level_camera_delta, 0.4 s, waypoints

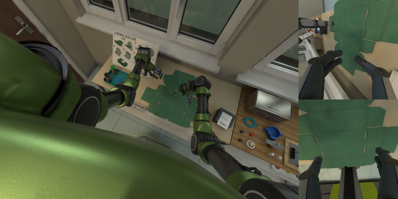R 239 854 373, -4 100 -8, 91 0 -41, 126, tips 0 -75 146, 12 74 147, -12 74 147. L 72 828 539, 67 68 -30, -62 73 28, 28, tips 0 23 145, 12 -22 147, -12 -22 147. Base. Camera 995, 0 92 39, 100 0 0

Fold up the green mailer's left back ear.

R500583500 L500583500500500500501t500500500i500500500m500500500
